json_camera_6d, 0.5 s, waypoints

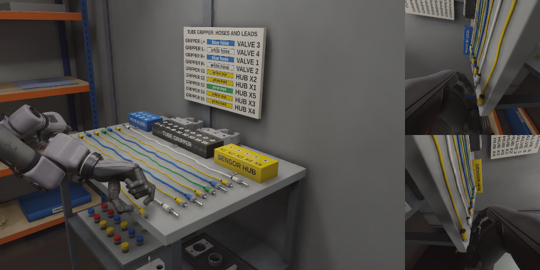R -143 170 757, 50 80 -33, 83 -33 46, 14, tips 16 25 108, 23 66 109, 5 43 74, -11 40 66, -27 38 59. L -567 5 1235, -48 42 77, -67 39 -64, 21, tips 16 -25 109, 24 -79 113, 5 -43 74, -11 -40 66, -27 -38 59. Base. Camera 1309, 1 -95 -32
{"right": {"position": [-0.143, 0.170, 0.757], "rotation": [-0.259, 0.498, 0.827, 0.827, -0.328, 0.456], "gripper": 0.014, "thumb": [0.016, 0.025, 0.108], "index": [0.023, 0.066, 0.109], "middle": [0.005, 0.043, 0.074], "ring": [-0.011, 0.040, 0.066], "little": [-0.027, 0.038, 0.059]}, "left": {"position": [-0.567, 0.005, 1.235], "rotation": [0.570, 0.817, -0.094, -0.665, 0.391, -0.636], "gripper": 0.021, "thumb": [0.016, -0.025, 0.109], "index": [0.024, -0.079, 0.113], "middle": [0.005, -0.043, 0.074], "ring": [-0.011, -0.040, 0.066], "little": [-0.027, -0.038, 0.059]}, "base": [0.000, 0.000, 0.000]}

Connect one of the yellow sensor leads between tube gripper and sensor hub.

{"right": {"position": [-0.136, 0.170, 0.761], "rotation": [-0.213, 0.480, 0.851, 0.831, -0.370, 0.416], "gripper": 0.015, "thumb": [0.016, 0.025, 0.109], "index": [0.023, 0.067, 0.110], "middle": [0.005, 0.044, 0.075], "ring": [-0.011, 0.040, 0.067], "little": [-0.027, 0.038, 0.060]}, "left": {"position": [-0.563, 0.004, 1.241], "rotation": [0.606, 0.793, -0.064, -0.644, 0.442, -0.624], "gripper": 0.016, "thumb": [0.016, -0.021, 0.108], "index": [0.023, -0.070, 0.110], "middle": [0.005, -0.043, 0.073], "ring": [-0.011, -0.040, 0.065], "little": [-0.027, -0.038, 0.060]}, "base": [0.000, 0.000, 0.000]}
